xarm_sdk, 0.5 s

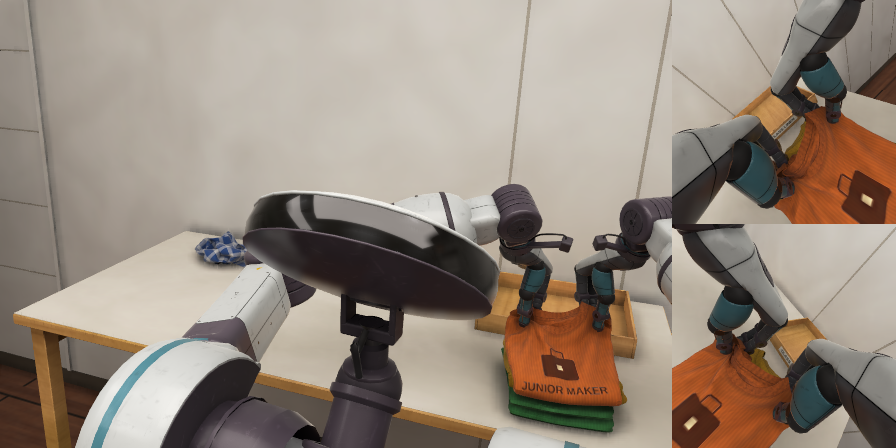R 889 -209 958, -9 -6 -99, 82 56 -11, 3, tips 22 40 154, 29 65 154, 6 63 155. L 853 -87 952, -11 2 -99, -98 16 11, 3, tips 22 -42 154, 31 -66 155, 5 -63 155. Base. Camera -340 -201 1487, 87 40 -30, 42 -91 3
right.set_servo_cartesian([889.4, -209.4, 958.0, -173.9, 0.2, 124.6])
right.set_gripper_position(24)
right.move_thumb(22.3, 40.2, 153.8)
right.move_index(29.1, 65.4, 154.5)
right.move_middle(5.9, 62.5, 155.5)
left.set_servo_cartesian([853.2, -86.7, 952.3, 173.9, 0.0, -99.5])
left.set_gripper_position(18)
left.move_thumb(22.3, -41.8, 153.6)
left.move_index(30.5, -66.3, 155.0)
left.move_middle(5.0, -63.1, 155.1)
base.move(0.0, 0.0, 0.0)

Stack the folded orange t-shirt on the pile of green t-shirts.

right.set_servo_cartesian([914.5, -206.4, 927.8, -167.8, 0.4, 124.6])
right.set_gripper_position(0)
right.move_thumb(23.5, 65.0, 145.4)
right.move_index(28.8, 51.1, 148.3)
right.move_middle(6.7, 53.0, 150.6)
left.set_servo_cartesian([876.7, -83.7, 923.0, 168.1, -0.1, -99.6])
left.set_gripper_position(0)
left.move_thumb(23.5, -64.4, 145.2)
left.move_index(28.8, -51.8, 149.1)
left.move_middle(6.3, -53.8, 150.3)
base.move(0.0, -0.2, 0.0)
